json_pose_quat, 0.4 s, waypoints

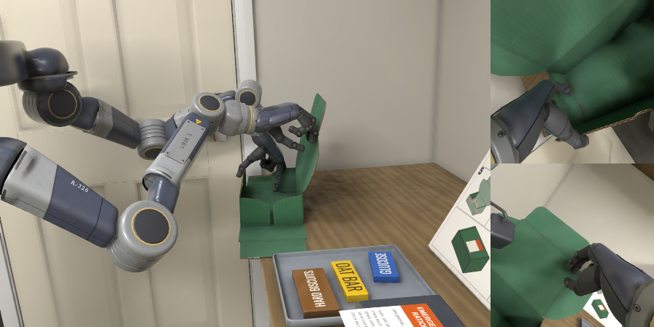R 638 127 1010, 62 16 -77, 75 19 64, 13, tips 16 32 124, 24 62 125, 6 59 125, -10 40 66, -21 39 59. L 546 341 861, -43 12 -90, -90 -5 42, 96, tips 16 9 122, 22 -97 127, 7 -106 125, -10 -40 66, -21 -39 60. Base. Camera 472 -860 1247, 3 96 -27, 100 -5 -6
{"right": {"position": [0.638, 0.127, 1.010], "rotation": [0.207, 0.575, 0.744, 0.269], "gripper": 0.013, "thumb": [0.016, 0.032, 0.124], "index": [0.024, 0.062, 0.125], "middle": [0.006, 0.059, 0.125], "ring": [-0.010, 0.040, 0.066], "little": [-0.021, 0.039, 0.059]}, "left": {"position": [0.546, 0.341, 0.861], "rotation": [0.109, 0.697, -0.680, -0.200], "gripper": 0.096, "thumb": [0.016, 0.009, 0.122], "index": [0.022, -0.097, 0.127], "middle": [0.007, -0.106, 0.125], "ring": [-0.010, -0.040, 0.066], "little": [-0.021, -0.039, 0.060]}, "base": [0.000, 0.000, 0.000]}

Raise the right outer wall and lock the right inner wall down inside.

{"right": {"position": [0.658, 0.125, 1.007], "rotation": [0.209, 0.575, 0.743, 0.270], "gripper": 0.015, "thumb": [0.015, 0.032, 0.124], "index": [0.024, 0.063, 0.126], "middle": [0.006, 0.064, 0.126]}, "left": {"position": [0.542, 0.340, 0.849], "rotation": [0.116, 0.686, -0.682, -0.223], "thumb": [0.015, 0.008, 0.122], "index": [0.016, -0.096, 0.126], "middle": [0.011, -0.118, 0.123]}}
